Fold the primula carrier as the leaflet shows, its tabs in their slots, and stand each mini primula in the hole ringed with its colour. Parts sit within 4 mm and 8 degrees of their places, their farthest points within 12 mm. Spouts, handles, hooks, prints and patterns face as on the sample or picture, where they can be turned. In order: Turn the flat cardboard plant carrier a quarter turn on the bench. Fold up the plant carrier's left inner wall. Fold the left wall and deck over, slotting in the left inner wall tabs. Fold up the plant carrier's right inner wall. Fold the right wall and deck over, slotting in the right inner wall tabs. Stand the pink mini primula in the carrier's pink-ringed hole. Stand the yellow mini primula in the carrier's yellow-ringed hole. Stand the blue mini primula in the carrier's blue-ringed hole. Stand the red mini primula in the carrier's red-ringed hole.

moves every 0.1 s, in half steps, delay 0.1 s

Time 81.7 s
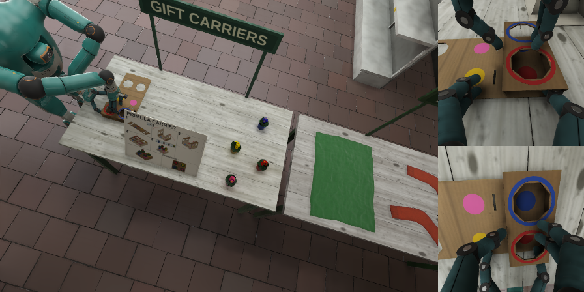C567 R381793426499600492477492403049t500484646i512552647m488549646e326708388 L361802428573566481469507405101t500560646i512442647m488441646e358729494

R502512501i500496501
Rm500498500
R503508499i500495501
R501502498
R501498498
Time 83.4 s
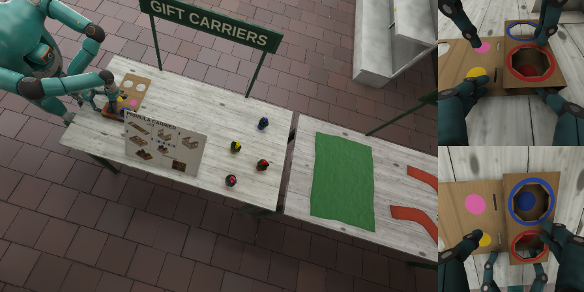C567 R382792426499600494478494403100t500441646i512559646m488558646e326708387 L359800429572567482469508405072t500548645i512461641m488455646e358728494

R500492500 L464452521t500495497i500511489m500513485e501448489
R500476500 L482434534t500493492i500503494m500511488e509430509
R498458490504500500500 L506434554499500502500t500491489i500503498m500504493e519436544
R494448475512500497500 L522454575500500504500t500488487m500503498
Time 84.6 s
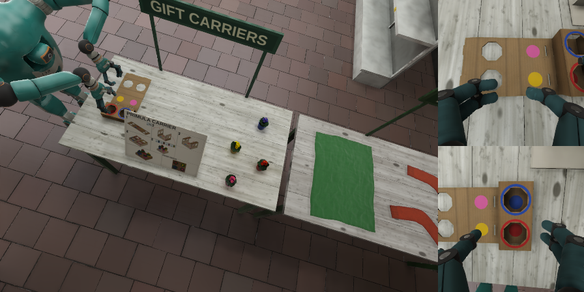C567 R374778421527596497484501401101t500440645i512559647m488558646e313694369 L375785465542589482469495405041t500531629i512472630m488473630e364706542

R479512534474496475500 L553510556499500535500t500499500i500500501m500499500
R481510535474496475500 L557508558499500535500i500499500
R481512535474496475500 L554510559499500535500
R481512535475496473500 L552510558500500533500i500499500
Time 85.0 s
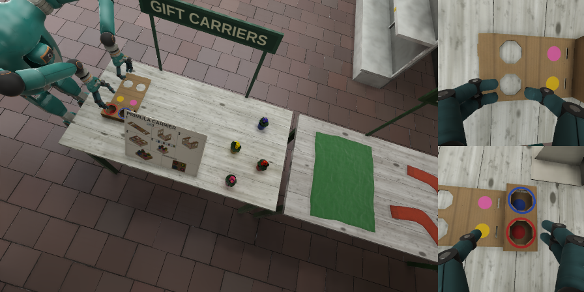C567 R370780430548585479486483402101t500440645i512559647m488558646e320690382 L388787479514597481472485405039t500529629i512473630m488472630e359705558

R481512535475496473500 L547522551499500530500
R481510535475496473500 L538542540499500526500
R483518532475498473500 L523550526499500517500
R484528530476498475500 L510544511
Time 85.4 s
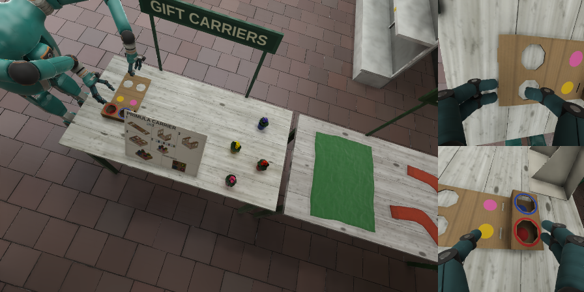C567 R366783437565568466484468407101t500440645i512559647m488558646e327695399 L396794487495598480476479405040t500529629i512472631m488472630e360712559

R487536523482498483500 L501530503
R493540510491498491500
R499532502
R500516500 L501502498
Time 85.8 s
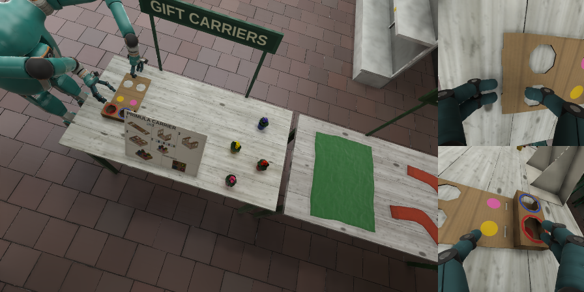C567 R365790440571559461482462409101t500440645i512559647m488558646e330703409 L396798488495598479476479405040t500529629i512472631m488472630e360714558

L500502500
hold
hold
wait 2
R498498499
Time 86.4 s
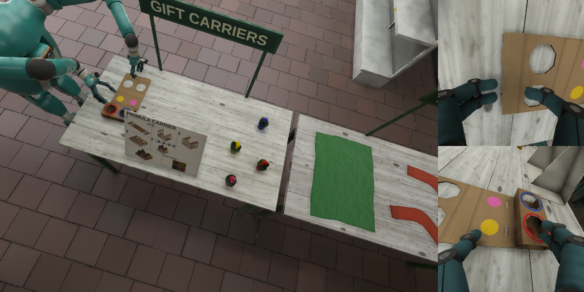C567 R365791440571559462482462409101t500440645i512559647m488558646e330703409 L396798488495598480476479405040t500529629i512472631m488472630e360714558

hold
hold
hold
R503516499 L500514496502502501500
R504532500e504520511 L497530492
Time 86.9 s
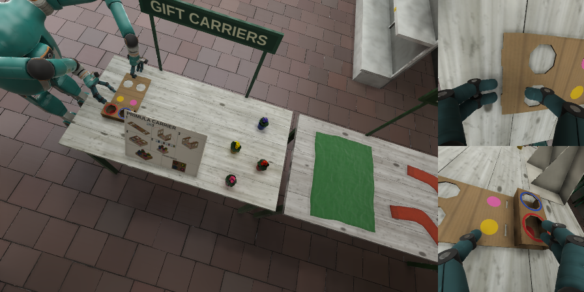C567 R364790440571559462482462409101t500440645i512559647m488558646e330704409 L396798488495598480476479405040t500529629i512472631m488472630e360715557

R504536500 L497534492
R504528500 L499528497
R500526500 L499522497
R498522499 L500516500
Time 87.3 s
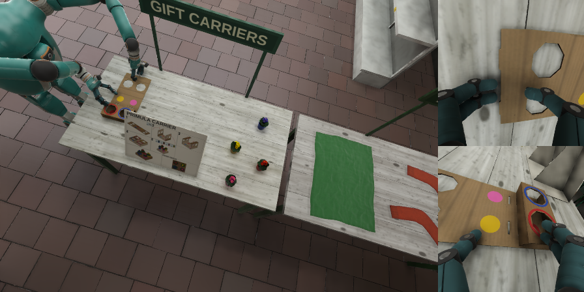C567 R365797440571558461482462409101t500441645i512559647m488560646e331708411 L396805486494598480475480405040t500529629i512472631m488472630e361718555

R497522496t500498500 L500510500
Rt500496500m500496501
Rt500495500m500495502 L500508500i500499501
Rt500494500m500493502 Lm500499502
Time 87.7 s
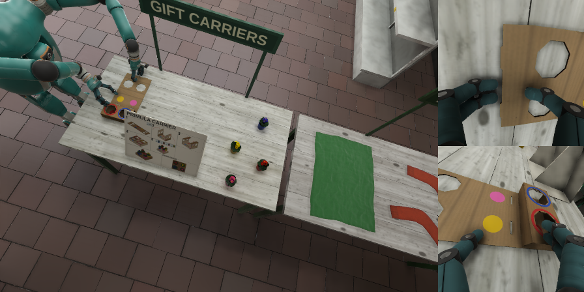C567 R366797441572558462482463409100t500444646i512559647m488563645e331709411 L396806486495598480475480405039t500529629i512473629m488473629e361718555

L501506498i500498502
Rt500493499m500492502 L499506493
Rt500492499m500492502 L497504488m500498502
Rm500491502 L498506486i500498502m500498502
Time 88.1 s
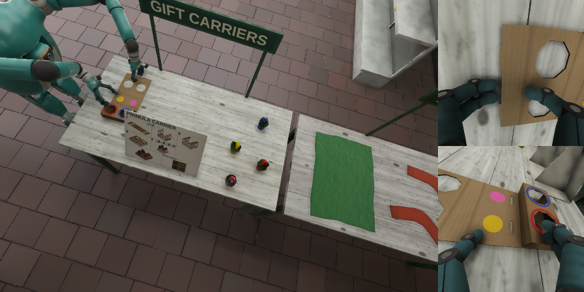C567 R365797441572558462482463409100t500443646i512559647m488562646e331709411 L396806486495598481475480405039t500529629i512472630m488472630e362718555

Rt500491499m500491502 L497506488
Rt500491499m500491502 L498506490m500499502e503496495
Rt500490499m500491502 L499504493
Rm500490502 L500502496
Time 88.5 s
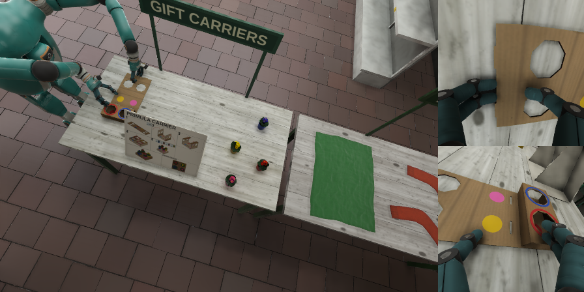C567 R365797441572557462482463409100t500442646i512559647m488561646e331709411 L395806484495598481475480405041t500529629i512471631m488471630e362718553

L501498498m500500502
Rt500490498 L501490498
Rt500489498m500490502 L501486498i500501500m500501501
L504492502m500501499
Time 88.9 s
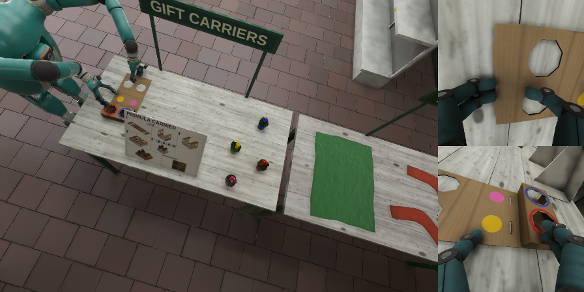C567 R365797440572558462482462409101t500442646i512559647m488560647e331709411 L395804484495598481475480405041t500529629i512471632m488471632e362717554

Rm500490501 L504502506i500501499m500501498
R499522497500500504500t500489498m500490501 L505508509492500503500i500501499
L506508512485500504500
Rt500489498 L505510509482500505500
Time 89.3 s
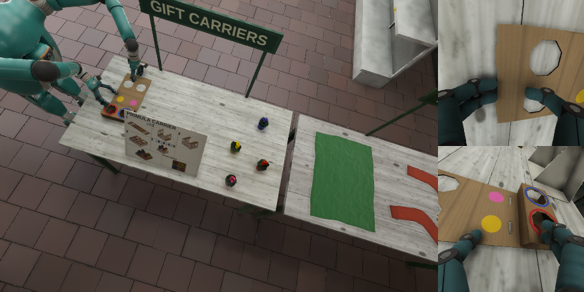C567 R365797440572557462482462409101t500441646i512559647m488559646e331709411 L395804485493597477475476406040t500529629i512472631m488472631e361717556

Rm500490502 L504510502483500503500
L502508496490500502500
Rm500489502 L500508491
Rt500488497 L499508488m500499501
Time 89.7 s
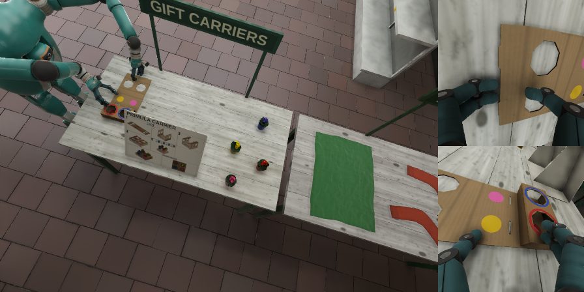C567 R365797440572557461481462409101t500441646i512559647m488559647e331709411 L396805486492594468476467409039t500529629i512473630m488473630e359720560

L499508488497500501500i500499501
L499502493488500503500
L499496497477500507500m500499502
L500492500473500510500i500500501
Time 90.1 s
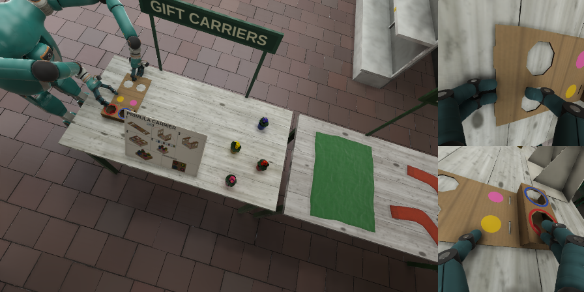C567 R365797440572557461481462409101t500440645i512559647m488559647e331709411 L395804484491592462477461411040t500529629i512472631m488471630e359721561

Rt500488498 L500490500474502508500m500501501
Rm500489501 L500486500482502505500
L499482497i500502500m500502500
L501478494
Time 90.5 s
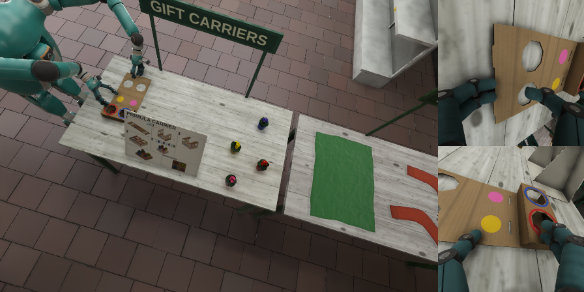C567 R365797440572557461481462409101t500440645i512559647m488559646e331709411 L395800485486585449478447418041t500529629i512471632m488471632e356723566

L500474491i500502499m500503499
L500468487
Rt500488498 L499464484i500503499
L497462479i500503499m500504499
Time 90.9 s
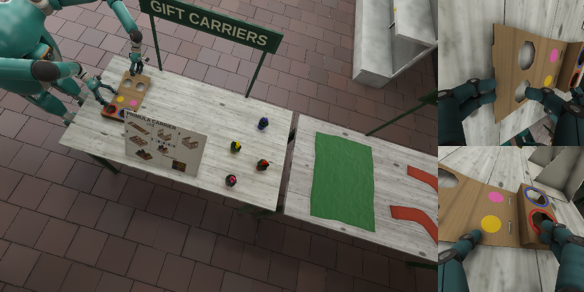C567 R365797440572557461481462409101t500440645i512559647m488559646e331709411 L395793483486585449478448418041t500529629i512471631m488471631e356720567

Rm500489502 L496464476500500500500m500504499
L496466471503498499500i500503499m500504499
L495470469507500499500i500503499m500504499e509472480
L494474466510500498500i500501500
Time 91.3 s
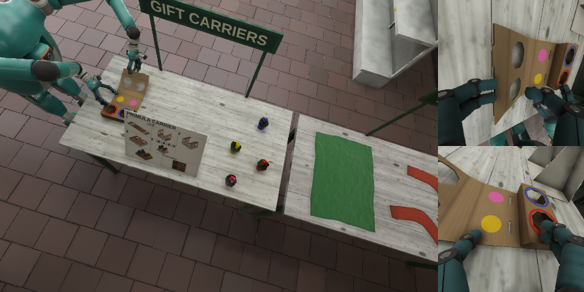C567 R365797440572557461481462409101t500441646i512559647m488559646e331709411 L394785479487587452478450416040t500529629i512473630m488470630e357715565

Rt500487497 L492476465512500499500i500499500m500505500
L493480463514500498500
L493484463517500497500i500498501m500505501
L494486466517500497500
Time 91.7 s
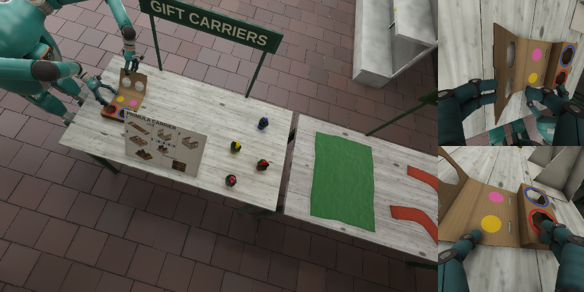C567 R365797440572557461481462409101t500440646i512559647m488559647e331709411 L392779473489592462476460411039t500529629i512473630m488474630e360710558

L498488472518498495500m500500501
L504500497515498496500m500497500
L508512521512500497500
L514526544517500497500
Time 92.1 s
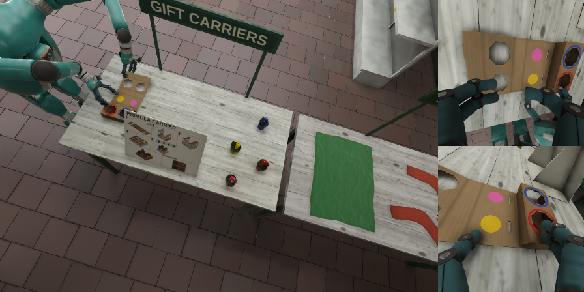C567 R365797440572557461481462409102t500440645i512559647m488558647e331709411 L392779471492596472476471408039t500529629i512472631m488474631e362707552

L517536557520500496500
L516552556518500495500
L513562548512500497500
Rm500490502 L511554532509500500500
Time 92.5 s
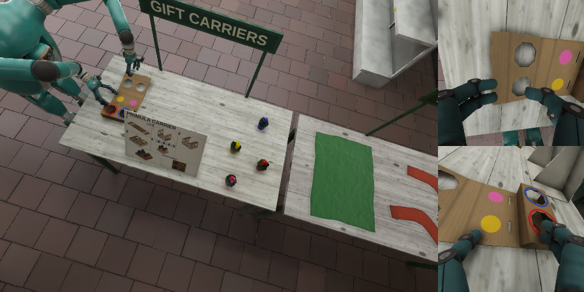C567 R365797440572557461481462409101t500440645i512559647m488559647e331709411 L395790484496599485475484405040t500529629i512472631m488472630e361709555

Rt500488498 L508536519505500498500e502506496
L503520508
Rt500489497
Rt500489497
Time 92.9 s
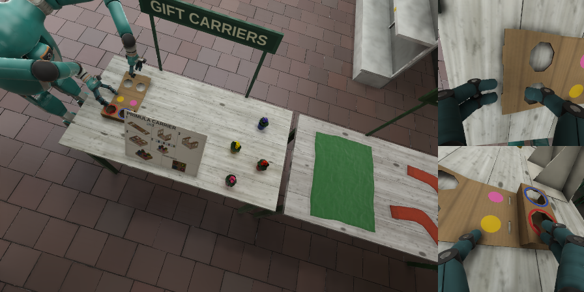C567 R365797440572557461481462409101t500440646i512559647m488558647e331709411 L396794487497599487475486404040t500529629i512472631m488472630e361710555

hold
hold
Rt500489498m500490501
L505502498
hold
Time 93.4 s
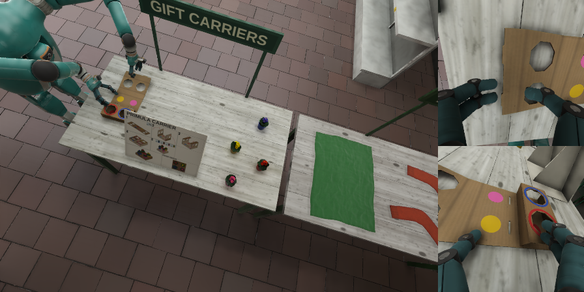C567 R365797440572557461481462409101t500440645i512559647m488559647e331709411 L396794487497599487475486404040t500529629i512472631m488472630e361710554

hold
L503502499
hold
Rt500490498
L503508499499500502500
L504518497497500501500
L504532495495502502500
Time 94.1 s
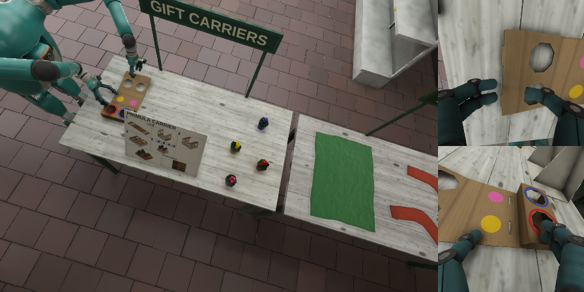C567 R365797440572557461481462409101t500440645i512559647m488559646e331709411 L396795486496599486475486404040t500529629i512472631m488472630e361711554

Rt500490499 L505544494492502503500
L503544488492502503500
L499528478
L496514471
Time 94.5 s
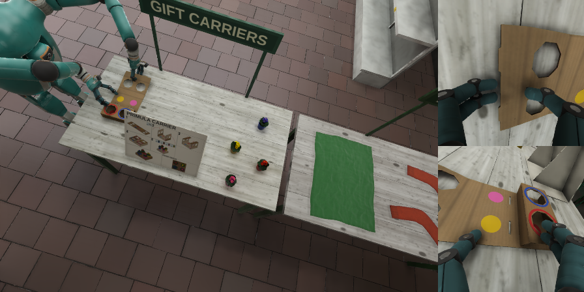C567 R365797440572557461481462409101t500441646i512559647m488559646e331709411 L396802485494598482474481405040t500529629i512472631m488472630e362716553

Rt500490498m500490502 L495508473
L498504481503500499500
L502502492508500497500
L504502497515500496500
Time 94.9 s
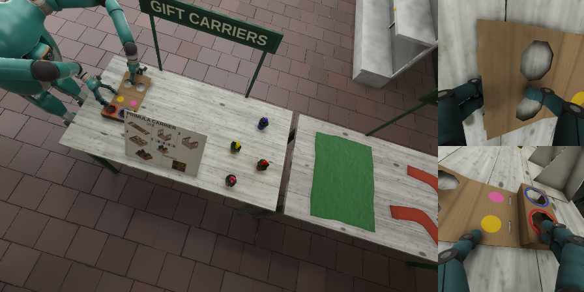C567 R365797440572557461481462409101t500441646i512559647m488559647e331709411 L395804479495598483474482405040t500529629i512472631m488472630e363717548

L501502498522500495500
L501502498528500493500
L502504496532500493500t500500501i500501499
L502504496535500492500t500500502
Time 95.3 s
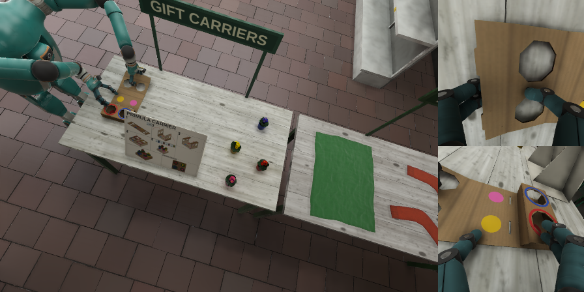C567 R365797440572557461481462409101t500441646i512559647m488559647e331709411 L395804479500600500473500404040t500529628i512471631m488471631e365715539

Rt500490497 L502504496536500490500
L502506496536500490500t500501504
L501508498535500492500m500503499
Rt500490498m500489502 L503510499529500494500t500503505i500504498e499502437
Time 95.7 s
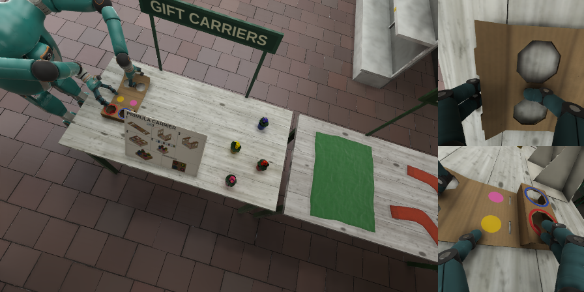C567 R365797440572557461481462409101t500441645i512559647m488559647e331709411 L395803479507597524474524407039t500526627i512470632m488470632e366714526

L504512502522498495500t500504505m500504498
L502514501518498495500t500505505
L503518499514500498500t500506505i500504497m500504498
L503518499512500499500i500504497m500504498
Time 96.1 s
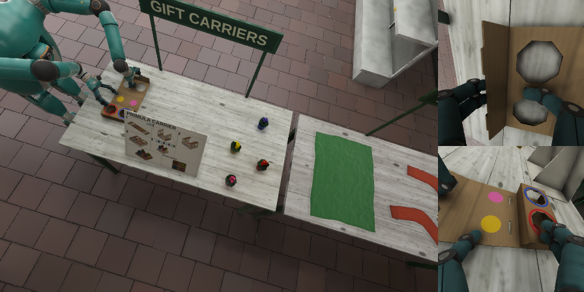C567 R365797440572557461481462410101t500440645i512559647m488559647e331709412 L395802478510593534475536410038t500526629i512471631m488471631e365713520

L503518499t500506504
Rt500490499m500489501 L503516499504498500500t500506503i500504498m500503498
L502514501497498501500t500506502
L503512504489500504500t500507502
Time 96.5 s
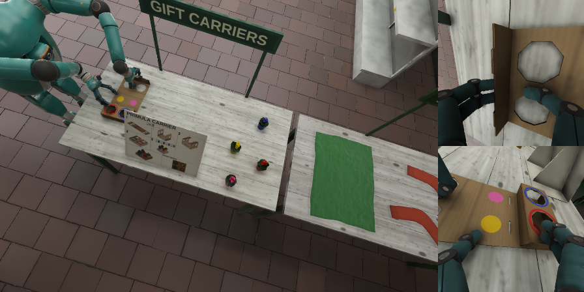C567 R365797440572557461480462410101t500441645i512559647m488559647e331709411 L395803479510593535475536410037t500527631i512473630m488473630e366713521

L504510506479500508500t500506501
R498518499 L503506508472500509500t500505500
R498508499t500490498 L503502508469500510500i500502500m500501500
R498496499t500491498 L506500512466500511500t500501499
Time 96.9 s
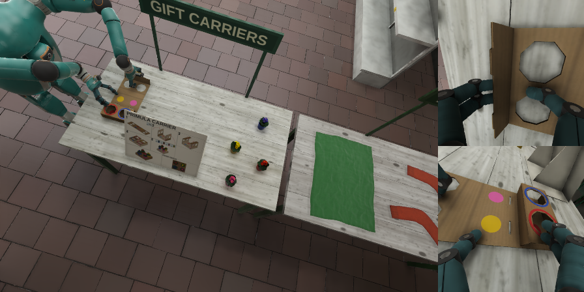C567 R365797440572557461481462409102t500440646i512559647m488558646e331709411 L395804480505598517473518405041t500532631i512474629m488474629e366713534

R499482502 L509498518464500510500t500500499
R514474509504496500500t500499500m500494501 L509500522464500510500t500498499i500499501m500499501
R535480519513490495500t500506501m500505500 L506502520467500509500t500497499i500498501m500498501
R556496526519484493500t500507501m500509499 L505504518472500507500t500496499
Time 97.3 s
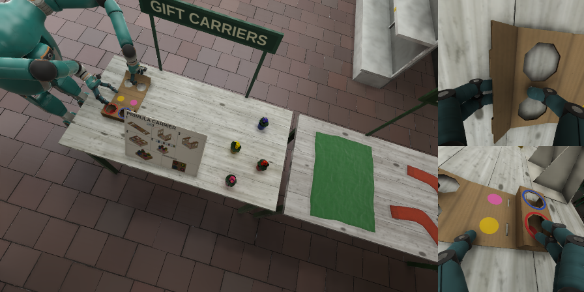C567 R367793441573559465484465408104t500433644i512559647m488549648e330704408 L397803483497599490473490404041t500532630i512474630m488474630e363716550

R570508531522480491500t500506501 L506502512480500506500
R572516534522478491500m500505499 L504502506488500503500i500499500
R569516532522480491500e500520482 L501504503495500502500
R555514528519482492500
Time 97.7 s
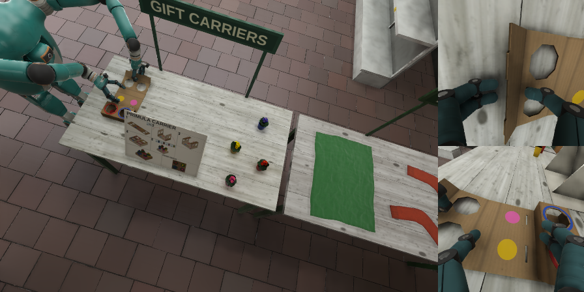C567 R383794449580558485496481402102t500440645i512559647m488558647e330707404 L398803484494597477474476407039t500529630i512473630m488473630e361717555

R539512521515486496500
R522508510510492498500
R509504504
hold
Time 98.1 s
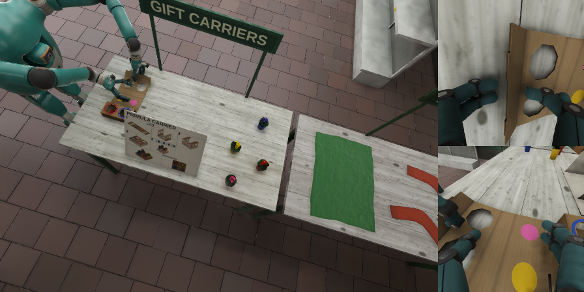C567 R390795453583556497503490401102t500440645i512559647m488559647e330710402 L398803484493597477474476407039t500529630i512473630m488473630e361718555

hold
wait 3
L497504501
R499504502
L499502502
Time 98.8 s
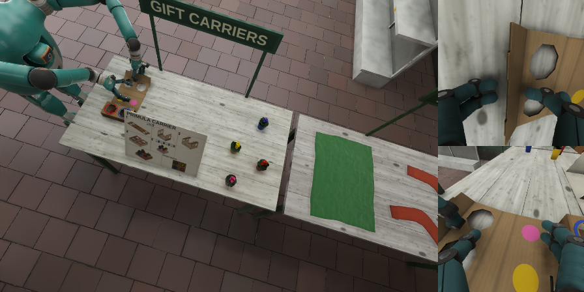C567 R390795453583556497503490401102t500440645i512559647m488559647e330710402 L398803485493597477474476407039t500529630i512473630m488473630e361718555

R500502500
hold
hold
R506504512500504500500 L502504501
R512508521500506500500 L504504502
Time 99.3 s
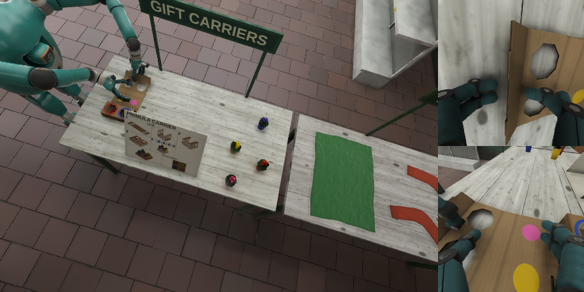C567 R390796453583556497503490401102t500440645i512559647m488559647e330710402 L398803485493597477474476407039t500529630i512473630m488473630e361718555

R509516518 L504506502500502500500
R504524506 L504506500
R499528502 L500506491
R498526499 L494504480497500501500
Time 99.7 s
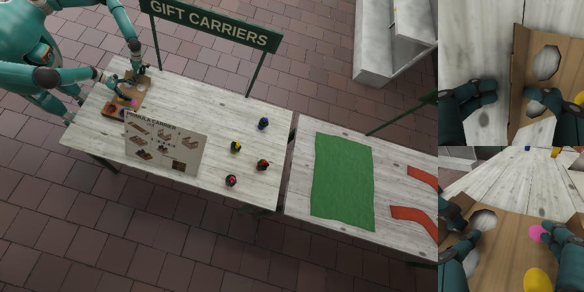C567 R392800456583556495501490400102t500440645i512559647m488559647e331716406 L399804485493597477473476407039t500529630i512473630m488473630e362719554

R498524499 L494496475
R500524500 L493488477
L495482478
R499522497 L494482475
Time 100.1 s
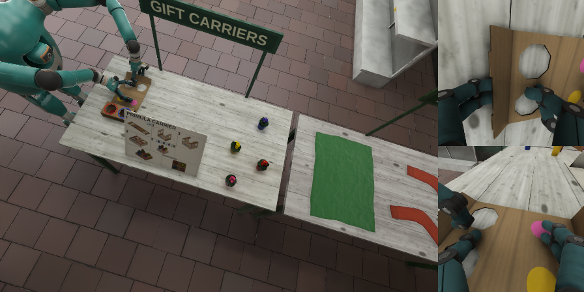C567 R392802457584554496501492400101t500441645i512559647m488559646e331718406 L397803480493597476473475407040t500529630i512472630m488472631e362718552

L496482471i500501500
L496484467
Rm500498500 L493490463
Rm500498501 L493498463i500504499m500504499
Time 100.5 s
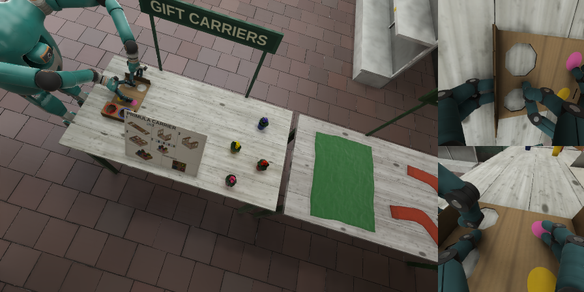C567 R392802457584554496501492400101t500441645i512559647m488560646e331718406 L395800475493597476473475407042t500529629i512469631m488469631e363717548

Rt500498501 L493504463e507498477
Rm500497501e503504517 L494512466497500501500i500506498m500506498e507502477
L495516473m500507498
L498518481i500505499
